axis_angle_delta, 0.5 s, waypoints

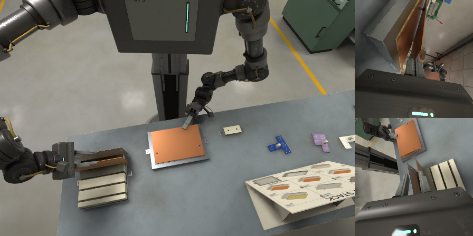R 491 -243 1050, -36 59 -72, 93 15 -34, 26. L 267 88 876, 88 -46 -14, 18 4 98, 1. Base. Camera 711 63 1717, -51 -1 -86, -3 100 0

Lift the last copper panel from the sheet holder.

right position: 0.6 -5.3 -1.9; rotation: 0.01 -0.95 0.32 11.9
left position: 0.0 0.0 0.0; gripper: 0.0
base: 0.0 0.0 0.0
